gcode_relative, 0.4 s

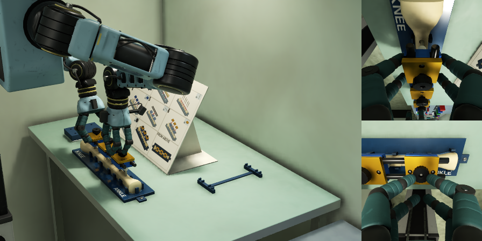R 281 -22 120, -8 0 -100, 1 -100 0, 15, tips 19 -16 130, 19 15 130, -19 10 128, -19 -10 128. L 298 170 85, 1 -34 -94, 100 1 1, 47, tips 19 32 131, 19 -31 131, -19 -31 131, -19 32 131. Base. Camera -315 -1367 795, 48 79 -37, 85 -52 0

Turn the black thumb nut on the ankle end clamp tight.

T1 G91 G1 X0.0 Y0.0 Z0.0 A0.0 B0.0 C0.0 S0.0
T1 M100 (thumb) 0.0 9.7 -2.0
T1 M100 (index) 0.0 -9.6 -1.9
T1 M100 (middle) 0.0 -10.9 -2.0
T1 M100 (ring) 0.0 10.5 -2.6
T2 G91 G1 X0.0 Y0.0 Z0.0 A0.0 B0.0 C0.0 S31.4
